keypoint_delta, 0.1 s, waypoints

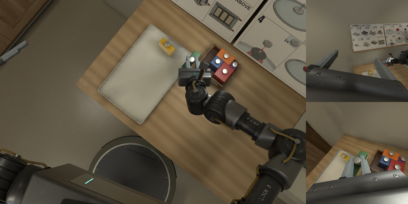R 144 1101 296, 0 59 81, 100 0 -1, 20. L -368 739 290, 78 7 62, 58 26 -77, 110. Camera 2123, 0 99 13, 100 0 0

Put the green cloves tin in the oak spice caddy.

R537500522520500499479500499 L500500500
